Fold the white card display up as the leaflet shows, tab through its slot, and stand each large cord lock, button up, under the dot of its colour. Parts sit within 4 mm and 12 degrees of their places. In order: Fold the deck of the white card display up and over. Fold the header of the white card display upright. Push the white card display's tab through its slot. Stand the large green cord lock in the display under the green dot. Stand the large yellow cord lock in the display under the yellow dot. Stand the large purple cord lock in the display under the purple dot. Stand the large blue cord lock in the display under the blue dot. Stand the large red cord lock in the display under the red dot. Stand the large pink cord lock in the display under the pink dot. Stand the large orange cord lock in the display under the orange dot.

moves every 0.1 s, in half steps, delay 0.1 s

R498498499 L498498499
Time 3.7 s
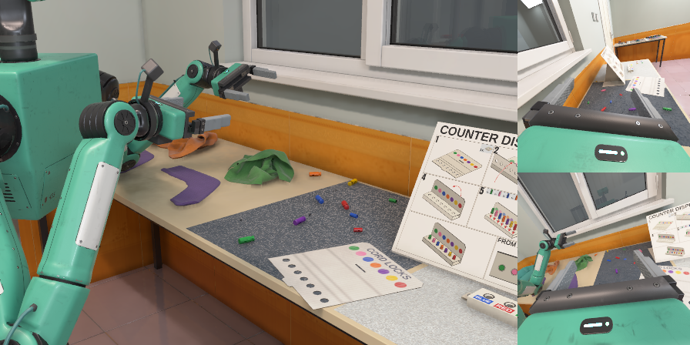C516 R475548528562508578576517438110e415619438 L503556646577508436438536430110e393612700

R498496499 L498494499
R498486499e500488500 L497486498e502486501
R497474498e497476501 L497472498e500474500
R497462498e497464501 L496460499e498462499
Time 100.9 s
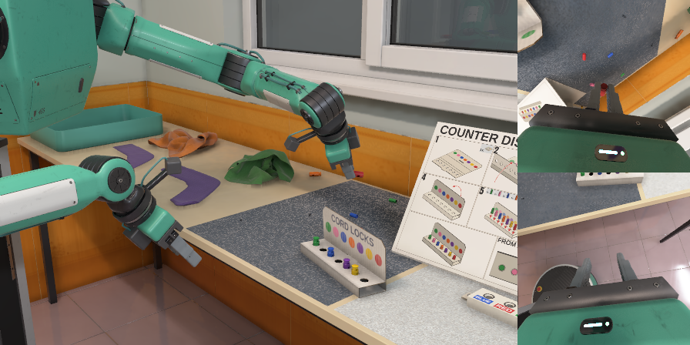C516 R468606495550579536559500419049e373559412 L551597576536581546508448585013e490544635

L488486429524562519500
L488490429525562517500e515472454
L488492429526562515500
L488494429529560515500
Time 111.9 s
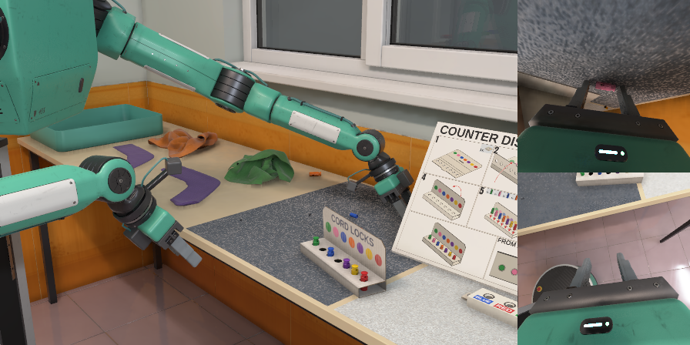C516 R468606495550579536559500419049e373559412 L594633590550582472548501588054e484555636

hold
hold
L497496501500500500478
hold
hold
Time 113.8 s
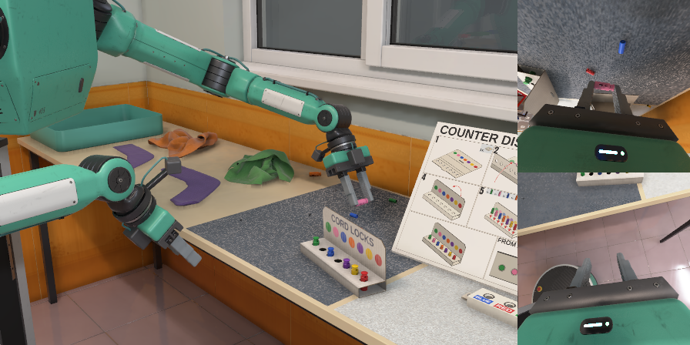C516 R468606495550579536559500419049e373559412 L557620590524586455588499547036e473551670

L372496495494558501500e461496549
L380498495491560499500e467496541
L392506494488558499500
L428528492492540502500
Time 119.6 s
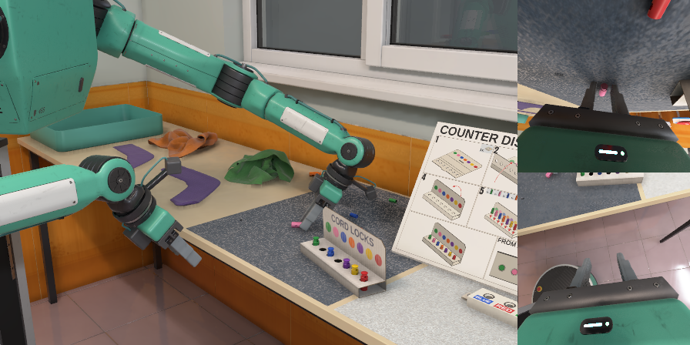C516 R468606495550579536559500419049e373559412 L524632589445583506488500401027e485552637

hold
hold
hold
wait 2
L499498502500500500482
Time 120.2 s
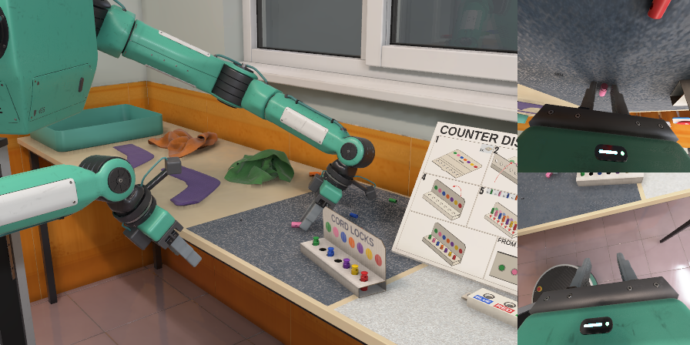C516 R468606495550579536559500419049e373559412 L525632589444583506488500401027e485552637

hold
hold
L497500501
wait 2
L504470501
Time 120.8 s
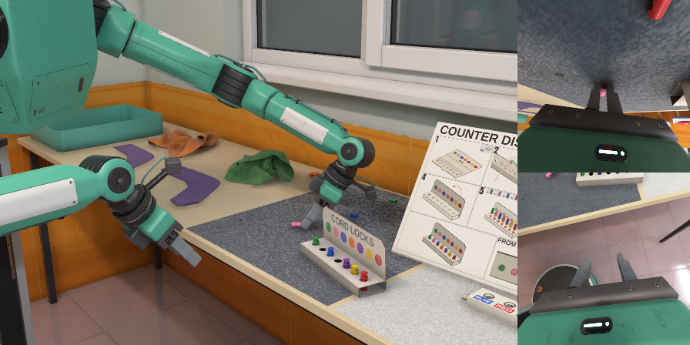C516 R468606495550579536559500419049e373559412 L525632589444583506488500401013e485552637

L508440498499500497500
L510420492504496488500
L505418482510494478500
L504408466518492459500
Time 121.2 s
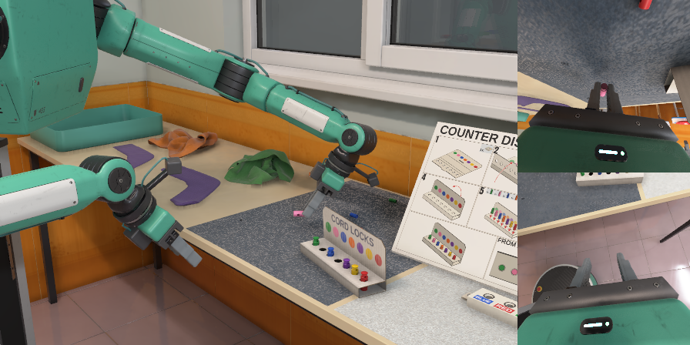C516 R468606495550579536559500419049e373559412 L526623588447585507489501401013e486549641

L500406451524488444500e513446526
L497414437523486435500e517448507
L497430430521484434500
L497452423517484434500
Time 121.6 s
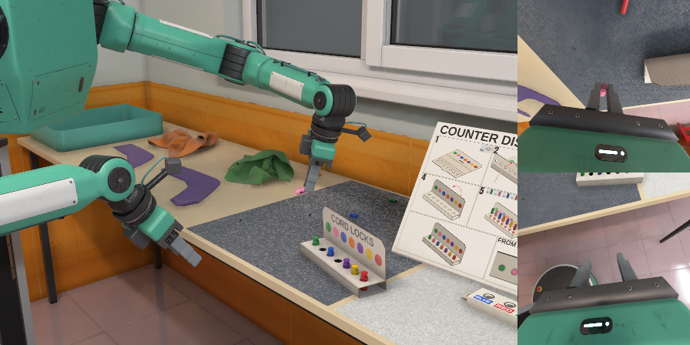C516 R468606495550579536559500419049e372559412 L527604579480596517501518402013e489538647

L497470420515484433500
L497488420512486430500
L497502420507486430500
L496524424503488429500
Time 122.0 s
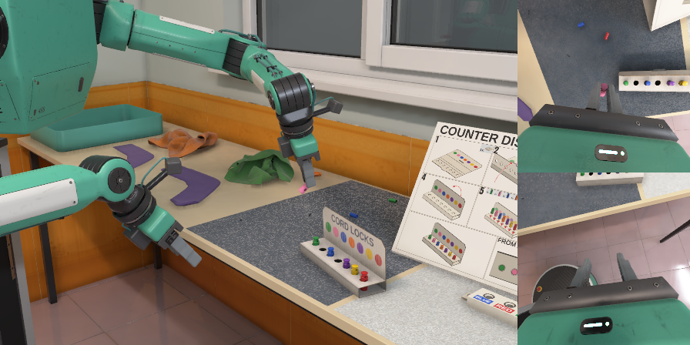C516 R468606495550579536559500419049e373559412 L526598562524593528522523405013e492535637

L497544430501490428500
L499560441499492431500
L502564451498494440500
L511562474498496457500
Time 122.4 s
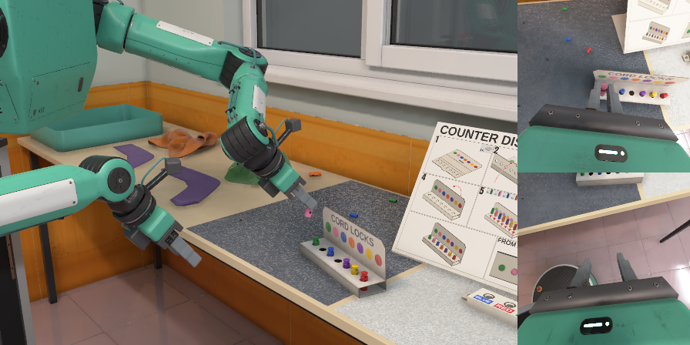C516 R468606495550579536559500419049e373559412 L526606547564570533537509408013e491543619

L521552495499498477500
L529542510498500492500
L529534515
L518520513
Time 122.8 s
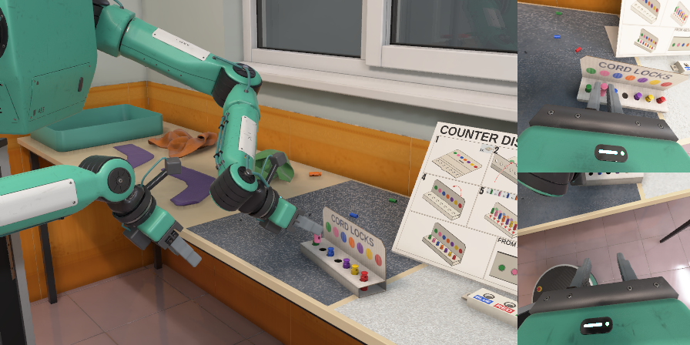C516 R468606495550579536559500419049e373559412 L530618544576556533540500408013e487550612

hold
hold
hold
hold
hold
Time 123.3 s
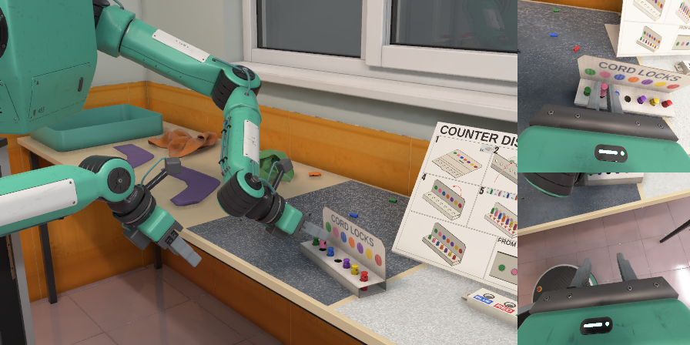C516 R468606495550579536559500419049e373559412 L532620545576556533540500408013e487551612

hold
hold
L499498504
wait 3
L497500501
L499504502
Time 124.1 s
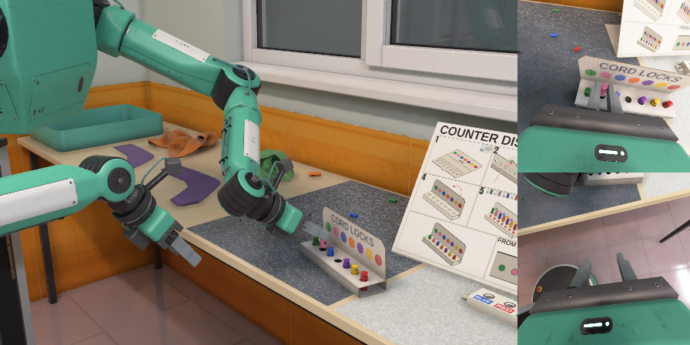C516 R468606495550579536559500419049e373559412 L532620546576556533540500408013e487551612

L498508503501498498500
L498510503
L499510502500500500500
L499510502
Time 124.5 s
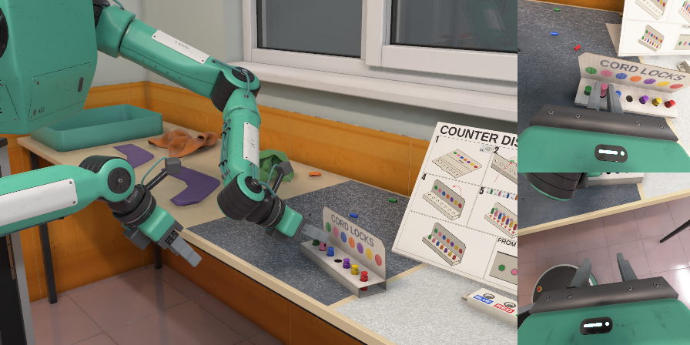C516 R468606495550579536559500419049e373559412 L532622546576555534541500409013e487552612

L499512502
L499510502
L499510502e500500493
L499510502
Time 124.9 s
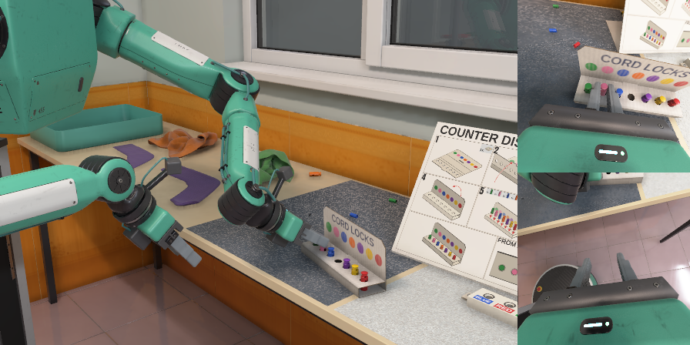C516 R468606495550579536559500419049e373559412 L532625546576556534540500409013e486553611

L499506502500500500510
L498502503500500500508
hold
hold
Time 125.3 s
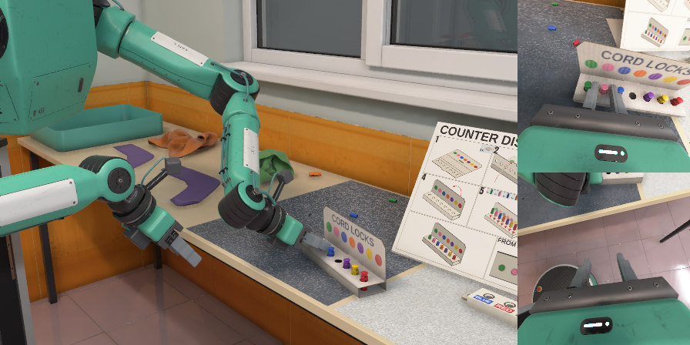C516 R468606495550579536559500419049e373559412 L532626546576556534540500408021e486553610

hold
hold
L485482494
L469466488
L461456485
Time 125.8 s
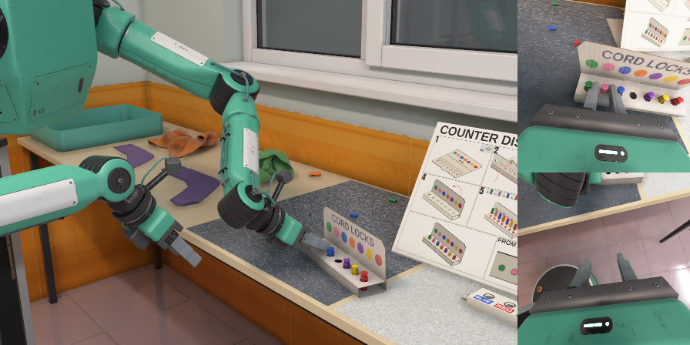C516 R468606495550579536559500419049e373559412 L531625545576556534540500408021e486553610

L463454494500498500500
L474450521496492502500
L488446553491484506500
L501444583488478506500
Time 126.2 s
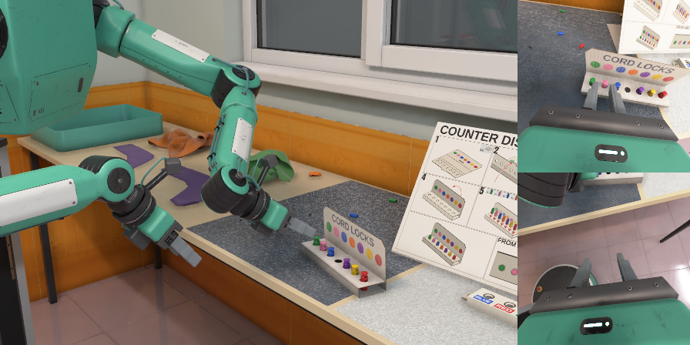C516 R468606495550579537559500419049e373559412 L524616544575556534542500409021e488551612

L508442598487476508503
L511444607487474508500e505470595
L511450610487474508511e499470597
L511460614487474508500e492474596
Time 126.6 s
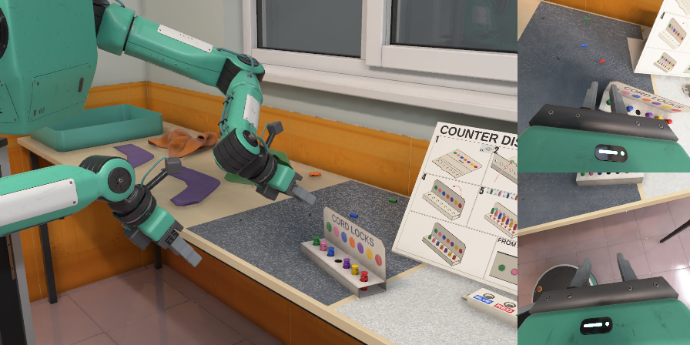C516 R468606495550579537559500419049e373559412 L526604563565564541556495418024e490545631

L512468616490474508511
L513474618491476506500
L513482618491476506512
L512486620491476506500
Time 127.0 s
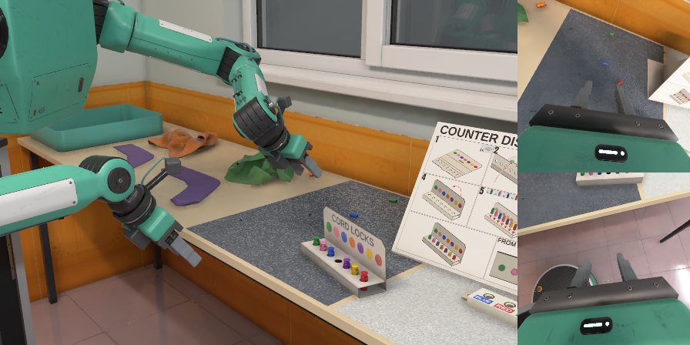C516 R468606495550579537559500419049e372559412 L529598586554570546571492430044e487540651

L514488621494478505506
L513492618494478505500
L513496618494476505500
L513502618494476505500e462478566
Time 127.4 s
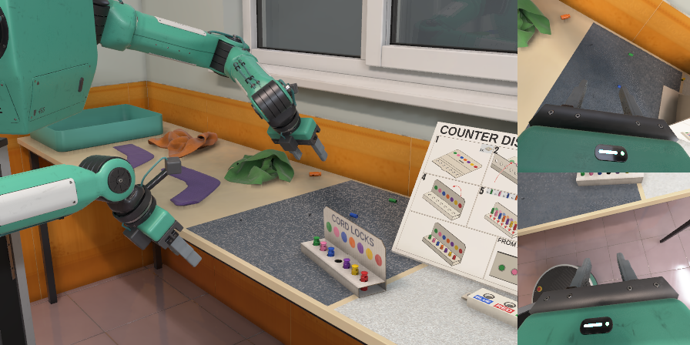C516 R468606495550579536559500419049e373559412 L532595611543575550581492443062e479537670

L512506620494476505500e462476562
L513508618495476504500
L513510618495476504503
L511514617497476505500
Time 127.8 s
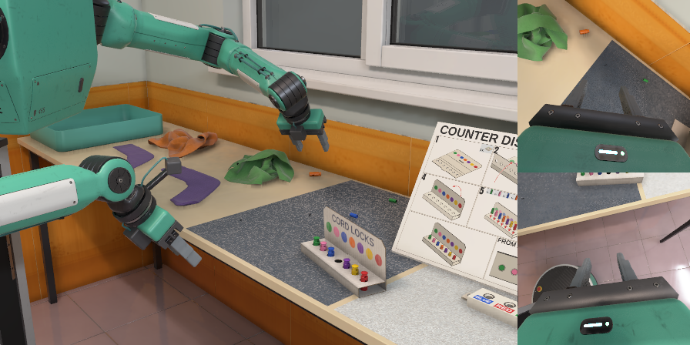C516 R468606495550579536559500419049e373559412 L535597635531579553590493458062e471532683

L510520616497476505500
L510530612497474505500
L511538610498470503500
L509548606499470504500
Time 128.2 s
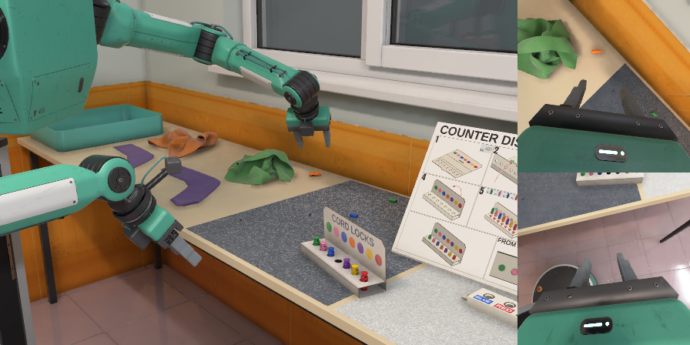C516 R468606495550579536559500419049e373559412 L538601659518581556597495475065e464531691

L508554601499470504500e501510496
L507556595499472504500
L508554581499476504500
L503552558499484502500
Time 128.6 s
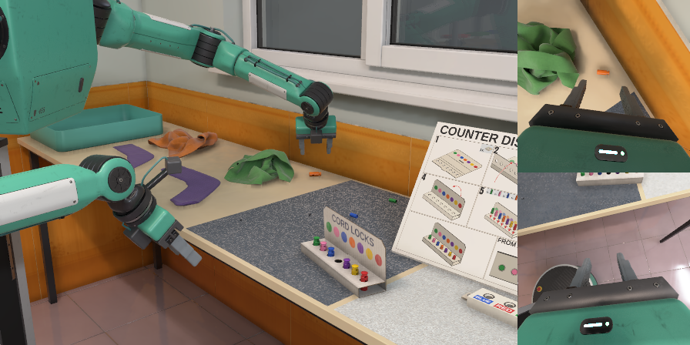C516 R468606495550579536559500419049e373559412 L541612681503582557600499497065e463533691

L502550533
L497546518500498500500
L498542511
L499526504
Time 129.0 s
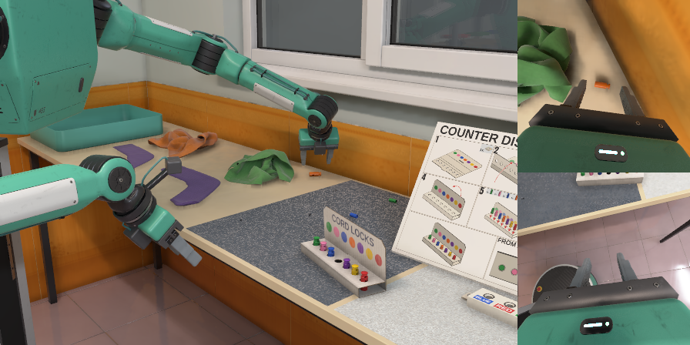C516 R468606495550579536559500419049e373559412 L542623690497582557600500504065e464538688

L499508502
hold
hold
hold
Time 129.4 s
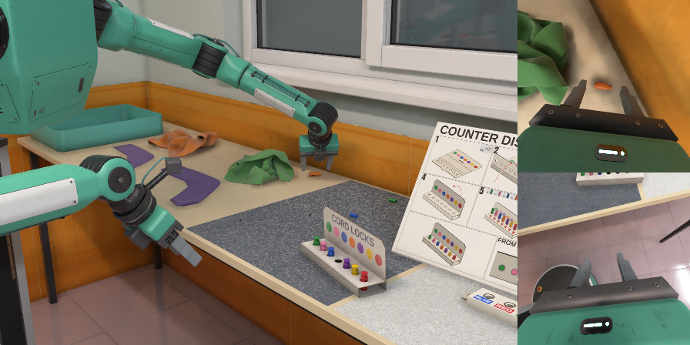C516 R468606495550579536559500419049e373559412 L542627691497582557600500504065e465540687

hold
hold
hold
L498496496
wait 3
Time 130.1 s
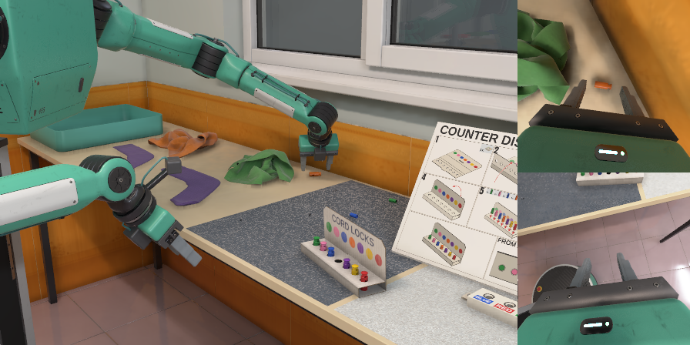C516 R468606495550579536559500419049e373559412 L542627690497582557600500504065e465540687

L497500501500500500495
L498504503
L497508505501500498491
L497510505
L497508505500502500497
